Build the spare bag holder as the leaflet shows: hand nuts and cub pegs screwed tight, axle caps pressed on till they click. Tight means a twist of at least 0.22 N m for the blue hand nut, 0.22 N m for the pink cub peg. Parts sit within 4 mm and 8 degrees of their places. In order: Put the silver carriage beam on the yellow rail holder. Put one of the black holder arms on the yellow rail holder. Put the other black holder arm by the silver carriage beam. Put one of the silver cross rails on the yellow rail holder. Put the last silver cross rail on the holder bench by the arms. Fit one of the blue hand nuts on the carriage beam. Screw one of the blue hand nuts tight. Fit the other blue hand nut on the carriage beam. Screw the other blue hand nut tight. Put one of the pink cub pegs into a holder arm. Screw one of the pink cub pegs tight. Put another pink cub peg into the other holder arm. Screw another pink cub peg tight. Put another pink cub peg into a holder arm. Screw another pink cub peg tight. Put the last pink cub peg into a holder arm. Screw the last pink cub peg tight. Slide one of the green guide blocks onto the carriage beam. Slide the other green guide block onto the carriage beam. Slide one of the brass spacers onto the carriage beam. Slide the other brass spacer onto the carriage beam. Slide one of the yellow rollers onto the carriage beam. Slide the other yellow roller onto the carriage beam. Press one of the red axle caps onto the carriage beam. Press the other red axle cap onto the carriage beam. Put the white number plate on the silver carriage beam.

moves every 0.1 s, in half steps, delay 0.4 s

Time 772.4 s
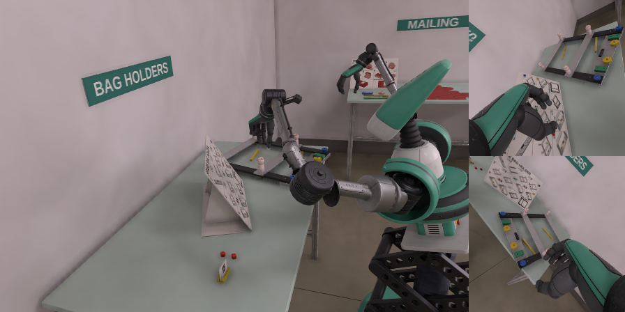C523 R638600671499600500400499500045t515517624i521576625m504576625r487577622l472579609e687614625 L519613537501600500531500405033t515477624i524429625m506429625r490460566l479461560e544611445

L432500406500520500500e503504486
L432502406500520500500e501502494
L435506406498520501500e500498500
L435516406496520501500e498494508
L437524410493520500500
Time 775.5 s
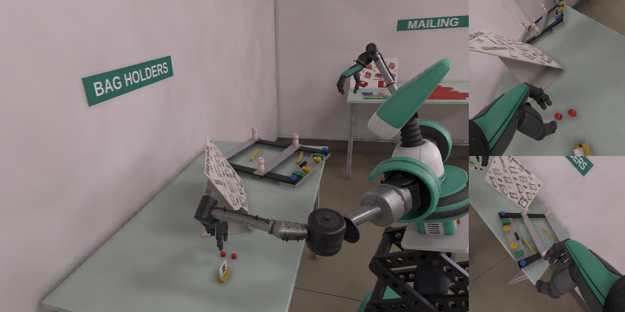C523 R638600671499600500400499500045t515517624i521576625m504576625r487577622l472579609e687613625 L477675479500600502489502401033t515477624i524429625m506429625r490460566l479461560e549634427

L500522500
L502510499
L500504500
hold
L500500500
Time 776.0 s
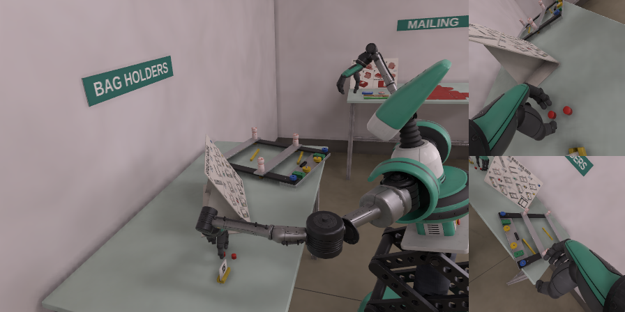C523 R638600671499600500400499500045t515517624i521576625m504576625r487577622l472579609e687614625 L477684480500600502489502401033t515477624i524429625m506429625r490460566l479461560e548636427

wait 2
Lt500495500i500504500m500505500
hold
Lt500495500i500505500m500505500
Lt500496500i500505500m500505500
Lt500496500i500505500m500505500
Lt500496500i500505500m500505500
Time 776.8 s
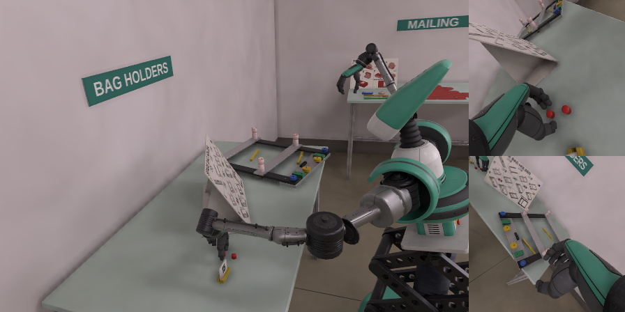C523 R638600671499600500400499500045t515517624i521576625m504576625r487577622l472579609e687614625 L477685480500600502489503401031t515476624i524430625m506430625r490460566l479461560e549636427

Lt500496500i500505500m500505500
Lt499496500i500505500m500505500
Lt499498500i500504500
Lt500496499i499501499m500501499l500500499
Lt501491497i499502499m500502498r500500497l500500498
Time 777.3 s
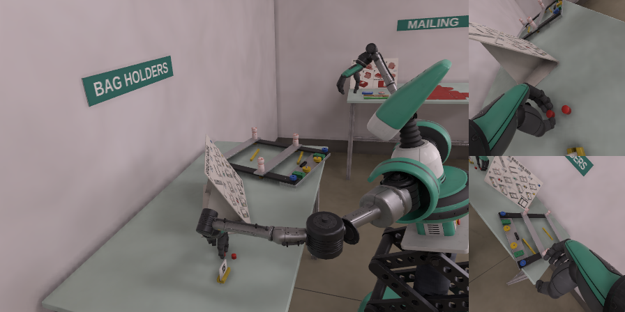C523 R638600671499600500400499500045t515517624i521576625m504576625r487577622l472579609e687614625 L477685480500600502489503401015t516469624i524438625m506439625r490460566l479461560e549636427

Lt502488496i499503498m499504497l501500497
Li499505498r500500497
Lt501490497i499507498m500506498r500500497l501499498
Lr500500497l500500498
Lr500500497l500500498
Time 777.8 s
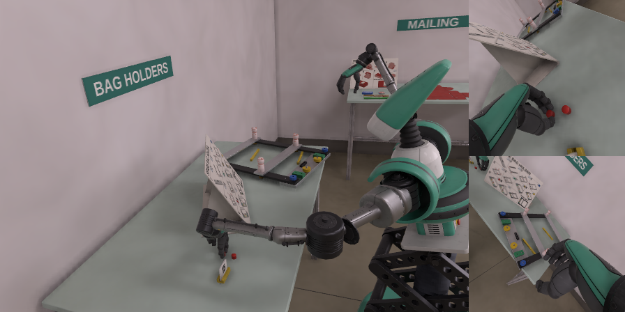C523 R638600671499600500400499500045t515517624i521576625m504576625r487577622l472579609e687614625 L477685480500600502489502401010t515466624i524441625m506441625r490460564l478460558e549636427

Lt500490497i499506498r500500497l500500498
L500496500
L500492500r500499497l500499498
L500482500
L500472500
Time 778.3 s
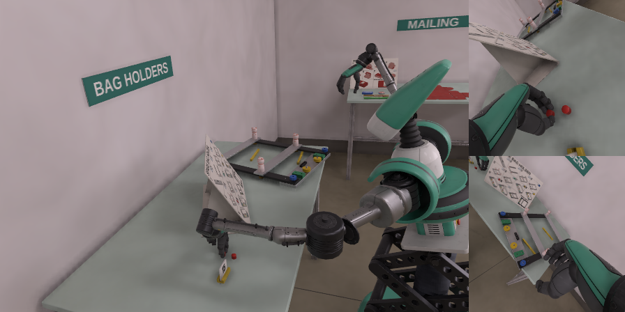C523 R638600671499600500400499500045t515517624i521576625m504576625r487577622l472579609e687614625 L477685480500600502489503401009t516466624i524442625m507442625r490460561l479460555e549636427

L500458500t501490497i499505498r500499499l500499498
L500442500
L500420500
L502400499m499506497r499499499
L502388499499500498500e491462518
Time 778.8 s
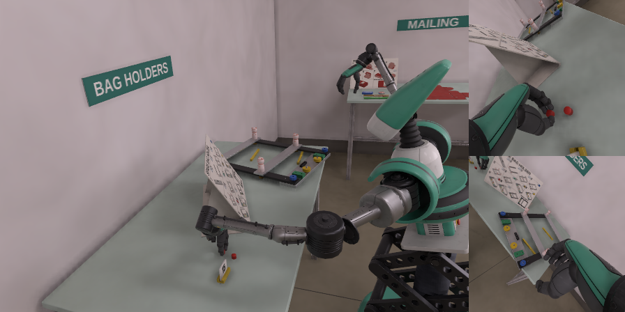C523 R638600671499600500400499500045t515517624i521576625m504576625r487577622l472579609e687614625 L477682480500600503489503401009t515466624i524442625m507442625r490459557l478459552e548636427

L500382500494500499500
L499380503493500500500
L502382506488500501500
L509386513487500502500
L517388525488500501500
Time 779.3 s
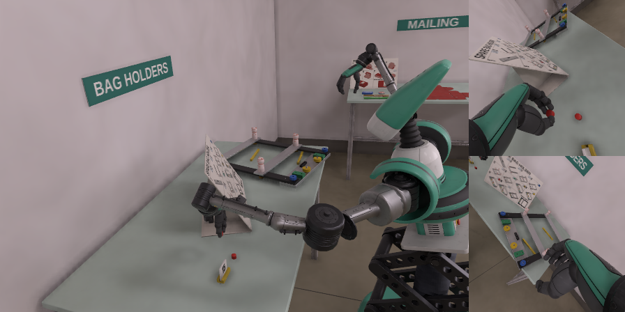C523 R638600671499600500400499500045t515517624i521576625m504576625r487577622l472579609e687614625 L477658480500600502489502401009t515466624i524442625m506442625r490458556l478458551e546627431

L527396539491500501500
L539406556e503452532
L549424568502500499500
L558442577509500499500
L561462584513500498500
